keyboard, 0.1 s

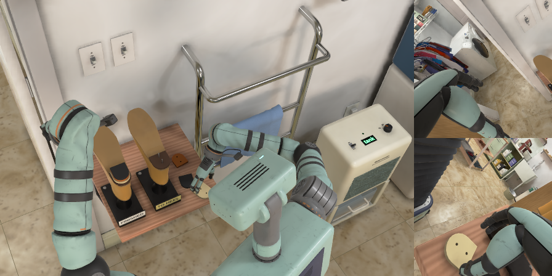R 45 1505 952, -2 100 0, -65 -1 -76, 65, tips 12 1 104, 18 78 105, 3 78 105. L -276 907 660, 0 100 0, 73 0 -68, 81, tips 13 10 103, 18 -89 104, 3 -90 105. Base. Camera 1559, 3 79 61, 100 -4 0

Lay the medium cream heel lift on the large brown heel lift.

R> f8
